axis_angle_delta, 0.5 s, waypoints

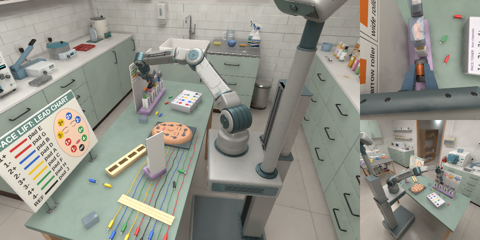R 576 -515 199, -4 -54 -84, -98 17 -6, 15. Base. Camera 217 810 831, 9 -81 -58, -99 -11 -1

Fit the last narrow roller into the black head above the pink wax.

position: 0.0 0.0 -1.2; gripper: 1.3
base: 0.0 0.0 -0.1
